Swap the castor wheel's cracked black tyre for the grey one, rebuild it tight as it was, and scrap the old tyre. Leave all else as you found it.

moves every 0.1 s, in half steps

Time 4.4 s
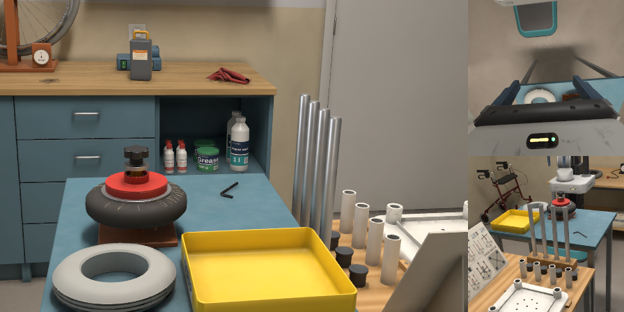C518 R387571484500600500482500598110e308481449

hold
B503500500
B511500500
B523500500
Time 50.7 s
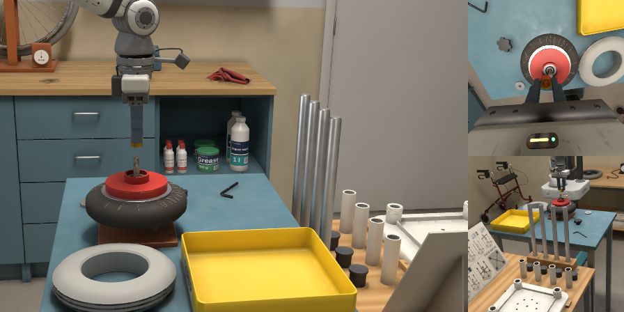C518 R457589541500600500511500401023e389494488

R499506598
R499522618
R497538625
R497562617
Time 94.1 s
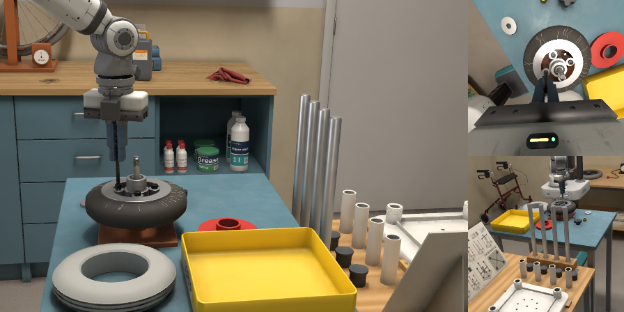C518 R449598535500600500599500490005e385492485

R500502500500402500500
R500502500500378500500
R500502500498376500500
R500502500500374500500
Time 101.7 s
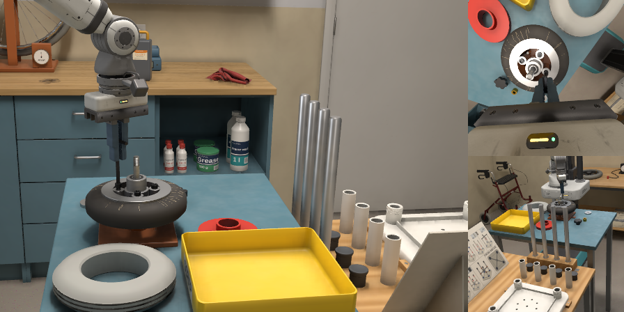C518 R449598534500600500434500425005e385492485

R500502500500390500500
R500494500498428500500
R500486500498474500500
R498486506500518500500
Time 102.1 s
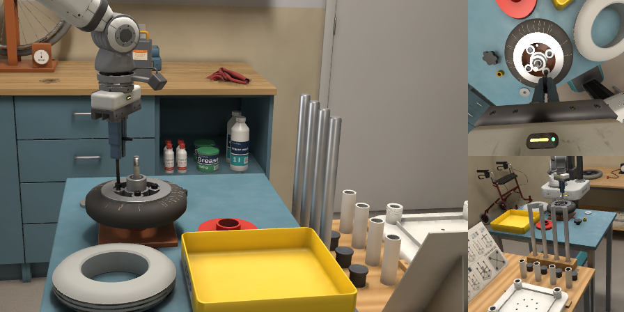C518 R449596535500600500468500405005e385492485

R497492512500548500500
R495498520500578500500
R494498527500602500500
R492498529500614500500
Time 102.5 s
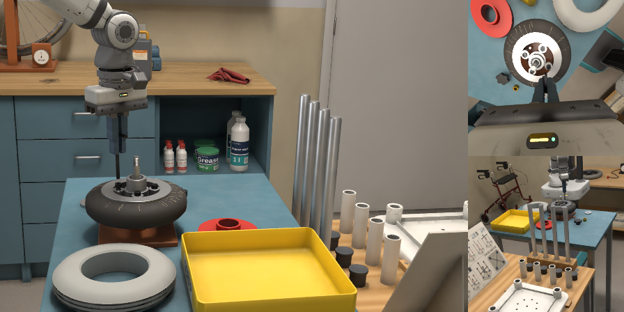C518 R448595539500600500420500439005e385492487

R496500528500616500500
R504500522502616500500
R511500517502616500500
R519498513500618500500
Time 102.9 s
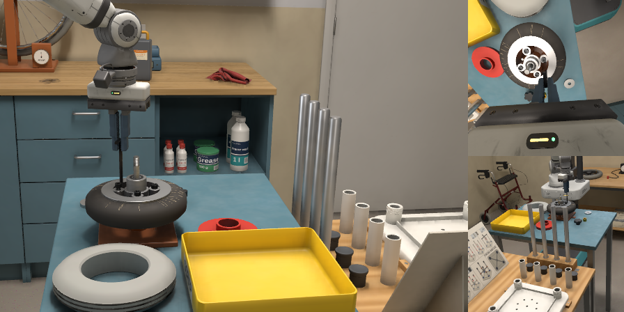C518 R449595543500600500402500517006e386493489

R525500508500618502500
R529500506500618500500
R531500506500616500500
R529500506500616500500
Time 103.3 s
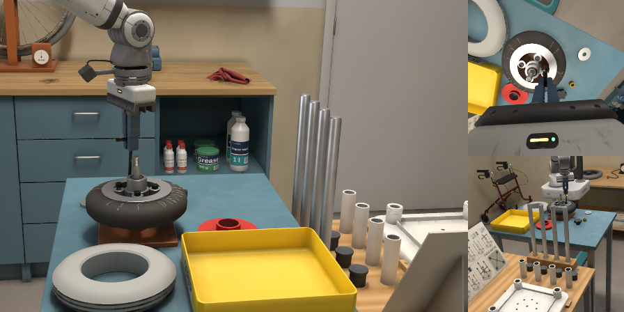C518 R454595545498600499447500585006e390496491

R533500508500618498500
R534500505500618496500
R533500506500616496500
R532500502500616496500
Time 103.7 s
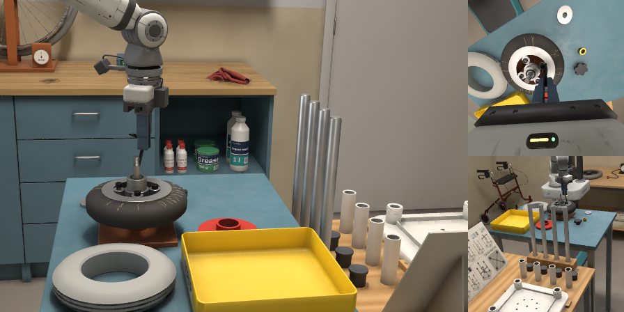C518 R461595546500600500527500596005e394499493

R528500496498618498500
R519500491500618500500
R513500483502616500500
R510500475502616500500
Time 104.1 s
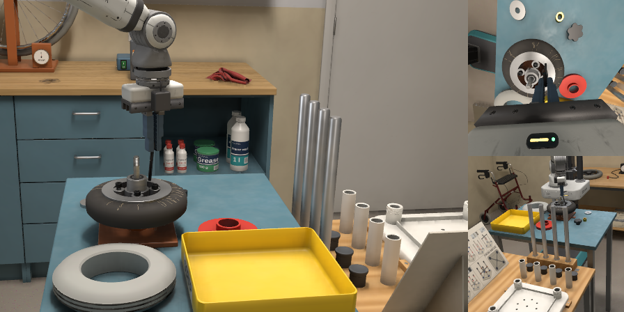C518 R465596544500600500589500545005e396500493

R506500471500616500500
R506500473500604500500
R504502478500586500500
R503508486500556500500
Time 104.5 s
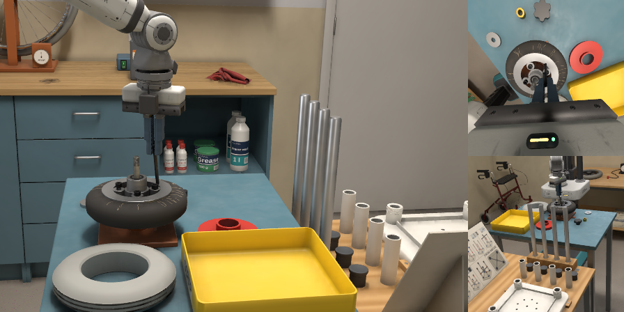C518 R466596539500600500598500478005e396499490

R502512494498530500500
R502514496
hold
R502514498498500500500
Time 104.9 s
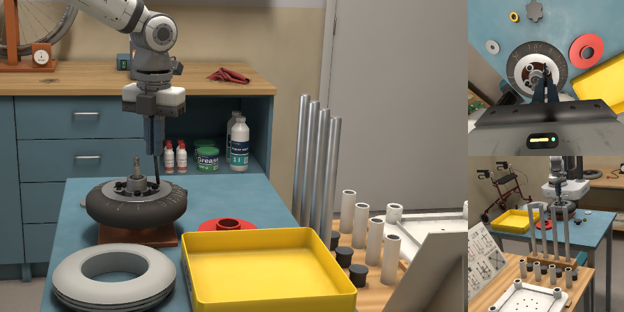C518 R466596538500600501595500470005e396499490

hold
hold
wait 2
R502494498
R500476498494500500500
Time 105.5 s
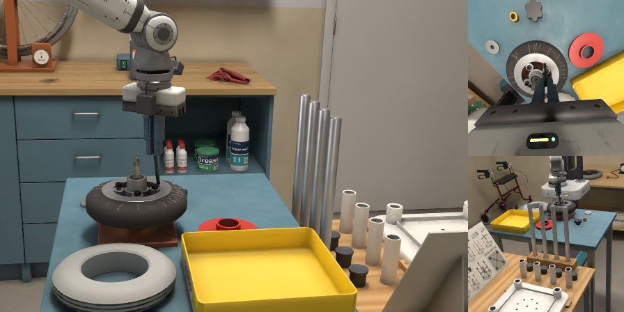C518 R466595538500600500595500470005e396499490

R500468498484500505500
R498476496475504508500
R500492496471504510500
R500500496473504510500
